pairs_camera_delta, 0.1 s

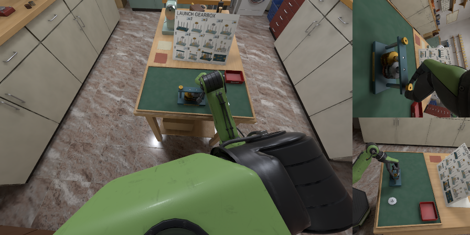R 166 -163 653, 51 16 84, -54 -70 46, 10, tips 16 29 124, 15 65 125, 7 44 64, -10 41 57. Base. Camera 639, 0 -45 -89

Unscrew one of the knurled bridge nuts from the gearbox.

position x=+1 y=-1 z=+0 rotation rx=-0.5 ry=-3.0 rz=+21.5 grip=+3 thumb thumb_x=-1 thumb_y=-2 thumb_z=-1 index index_x=+0 index_y=+3 index_z=+0 middle middle_x=+0 middle_y=+0 middle_z=+0 ring ring_x=+0 ring_y=+0 ring_z=+0 | base forward=+0 left=+0 turn_left=+0.0
